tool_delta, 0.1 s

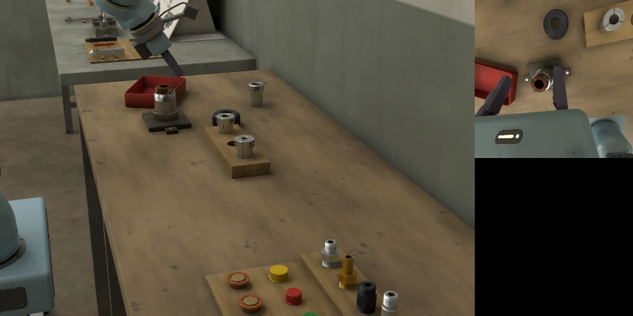R -124 364 1366, 52 85 14, 27 -1 -96, 72. Camera 489, 0 38 93, 100 1 0

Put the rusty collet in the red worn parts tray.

R486491490501509497500
